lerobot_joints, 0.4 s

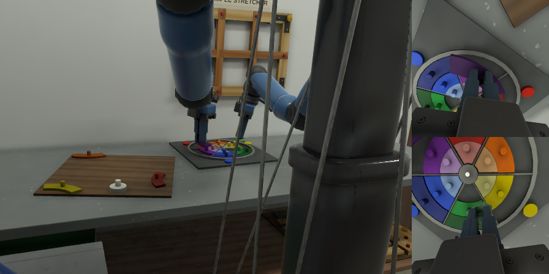R joints 1 32 78 10 -104 -56, 639 -190 79, 11 17 -98, 85 -53 0, 10. L joints -24 46 53 0 -100 140, 632 -30 76, -1 0 -100, 90 45 0, 10. Torso joints 676. Base. Camera -544 402 409, 90 -35 -26, -35 -94 4
{"right_j1.pos": 1.4, "right_j2.pos": 32.1, "right_j3.pos": 78.3, "right_j4.pos": 10.3, "right_j5.pos": -103.9, "right_j6.pos": -56.1, "right_grip.pos": 11, "left_j1.pos": -24.0, "left_j2.pos": 45.9, "left_j3.pos": 53.4, "left_j4.pos": 0.0, "left_j5.pos": -99.7, "left_j6.pos": 140.4, "left_grip.pos": 11, "t1.pos": 675.8, "forward.pos": 0.0, "left.pos": 0.0, "turn_left.pos": 0.0}

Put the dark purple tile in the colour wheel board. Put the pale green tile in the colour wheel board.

{"right_j1.pos": 1.8, "right_j2.pos": 34.1, "right_j3.pos": 74.8, "right_j4.pos": 11.9, "right_j5.pos": -105.8, "right_j6.pos": -73.9, "right_grip.pos": 0, "left_j1.pos": -23.9, "left_j2.pos": 45.9, "left_j3.pos": 52.3, "left_j4.pos": 0.1, "left_j5.pos": -98.4, "left_j6.pos": 159.3, "left_grip.pos": 0, "t1.pos": 675.8, "forward.pos": 0.0, "left.pos": 0.0, "turn_left.pos": 0.0}
